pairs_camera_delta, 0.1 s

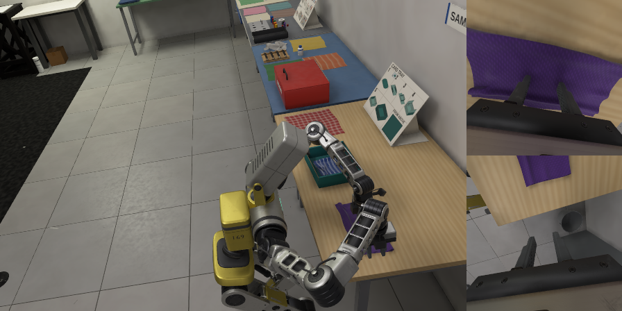R 475 324 1223, 23 77 59, 97 -21 -11, 33. L 526 275 1500, 18 78 59, 10 59 -80, 52. Base. Camera 2006, -15 -79 -59

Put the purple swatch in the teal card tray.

R: position x=+0 y=+0 z=+0 | L: position x=+1 y=+5 z=+3 | base forward=+0 left=+0 turn_left=+0.0
